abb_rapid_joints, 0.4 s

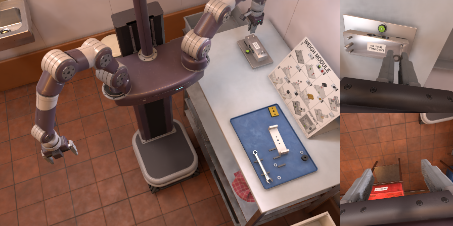R joints 60 15 35 98 0 32 -60, 237 -498 244, 0 0 -100, 0 100 0, 94. L joints 116 56 15 67 0 42 -29, -158 635 150, 1 -1 -100, -100 5 -1, 14. Torso joints 885. Base. Camera 909 -224 1496, -48 15 -87, 37 93 -4
T_ROB_R: MoveAbsJ [60.2,14.9,34.8,98.1,0.0,32.3,-60.2], vmax, fine, tool0;
T_ROB_R: g_MoveTo 94.0;
T_ROB_L: MoveAbsJ [116.1,56.4,15.2,66.9,0.4,42.4,-29.3], vmax, fine, tool0;
T_ROB_L: g_MoveTo 14.5;
Set_torso [884.9];
Set_base [0.0,0.0,0.0];

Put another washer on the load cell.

T_ROB_R: MoveAbsJ [60.2,14.9,34.8,98.1,0.0,32.2,-60.2], vmax, fine, tool0;
T_ROB_L: MoveAbsJ [117.4,62.1,14.5,62.1,-0.1,41.7,-30.2], vmax, fine, tool0;
T_ROB_L: g_MoveTo 12.6;
